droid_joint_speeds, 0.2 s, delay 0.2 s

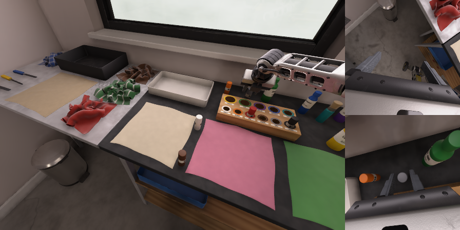R joints 82 53 -93 70 -116 60 57, 608 -441 55, 43 -26 -86, -51 -86 0, 38. L joints 103 107 -79 127 93 -98 -150, 294 441 208, 25 5 -97, 17 -99 0, 110. Torso joints 442. Base. Head -8 45. Camera 121 -11 438, 70 -10 -71, -14 -99 0

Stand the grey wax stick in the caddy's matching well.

[0.00, 0.00, 0.00, 0.00, 0.00, 0.00, 0.00, 0.69, 0.00, 0.00, 0.00, 0.00, 0.00, 0.00, 0.00, 0.00, 0.000, 0.000, 0.000, 0.00, 0.00, 0.00]
